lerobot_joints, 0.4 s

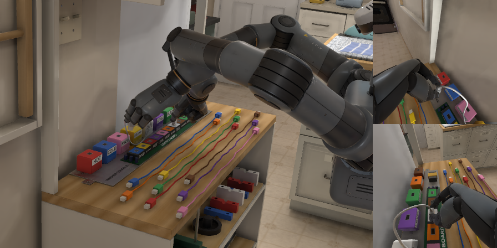R joints 108 50 -99 91 -100 100 9, 594 -159 51, 64 -10 -76, -41 -88 -23, 2, tips 14 33 123, 24 57 125, 6 45 64, -14 43 57. L joints 120 72 -103 103 -101 73 -38, 615 157 143, 52 -36 -77, -34 -92 20, 1, tips 10 -33 124, 24 -56 126, 6 -45 63, -14 -43 57. Torso joints 455. Base. Camera 162 1356 607, 24 -91 -34, -95 -28 8
{"right_j1.pos": 107.8, "right_j2.pos": 50.4, "right_j3.pos": -99.1, "right_j4.pos": 90.7, "right_j5.pos": -100.4, "right_j6.pos": 99.6, "right_j7.pos": 8.9, "right_grip.pos": 2, "right_thumb_x.pos": 13.8, "right_thumb_y.pos": 33.1, "right_thumb_z.pos": 122.9, "right_index_x.pos": 24.4, "right_index_y.pos": 57.3, "right_index_z.pos": 124.5, "right_middle_x.pos": 5.6, "right_middle_y.pos": 45.0, "right_middle_z.pos": 63.7, "right_ring_x.pos": -13.5, "right_ring_y.pos": 42.5, "right_ring_z.pos": 56.5, "left_j1.pos": 120.5, "left_j2.pos": 72.2, "left_j3.pos": -103.2, "left_j4.pos": 103.4, "left_j5.pos": -100.8, "left_j6.pos": 73.5, "left_j7.pos": -37.8, "left_grip.pos": 1, "left_thumb_x.pos": 9.8, "left_thumb_y.pos": -33.2, "left_thumb_z.pos": 124.0, "left_index_x.pos": 24.2, "left_index_y.pos": -55.8, "left_index_z.pos": 126.4, "left_middle_x.pos": 5.6, "left_middle_y.pos": -45.0, "left_middle_z.pos": 63.4, "left_ring_x.pos": -13.6, "left_ring_y.pos": -43.1, "left_ring_z.pos": 56.7, "t1.pos": 454.8, "forward.pos": 0.0, "left.pos": 0.0, "turn_left.pos": 0.0}

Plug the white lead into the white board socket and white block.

{"right_j1.pos": 106.3, "right_j2.pos": 50.5, "right_j3.pos": -97.9, "right_j4.pos": 88.5, "right_j5.pos": -97.9, "right_j6.pos": 99.3, "right_j7.pos": 12.2, "right_grip.pos": 0, "right_thumb_x.pos": 20.8, "right_thumb_y.pos": 61.3, "right_thumb_z.pos": 110.8, "right_index_x.pos": 22.4, "right_index_y.pos": 31.4, "right_index_z.pos": 110.5, "right_middle_x.pos": 5.6, "right_middle_y.pos": 44.9, "right_middle_z.pos": 63.8, "right_ring_x.pos": -13.4, "right_ring_y.pos": 42.6, "right_ring_z.pos": 56.4, "left_j1.pos": 120.4, "left_j2.pos": 72.0, "left_j3.pos": -103.2, "left_j4.pos": 103.1, "left_j5.pos": -100.7, "left_j6.pos": 73.4, "left_j7.pos": -37.9, "left_grip.pos": 0, "left_thumb_x.pos": 15.1, "left_thumb_y.pos": -48.1, "left_thumb_z.pos": 120.1, "left_index_x.pos": 23.1, "left_index_y.pos": -39.6, "left_index_z.pos": 120.1, "left_middle_x.pos": 5.6, "left_middle_y.pos": -45.0, "left_middle_z.pos": 63.3, "left_ring_x.pos": -13.5, "left_ring_y.pos": -43.1, "left_ring_z.pos": 56.7, "t1.pos": 454.6, "forward.pos": 0.0, "left.pos": 0.0, "turn_left.pos": 0.0}
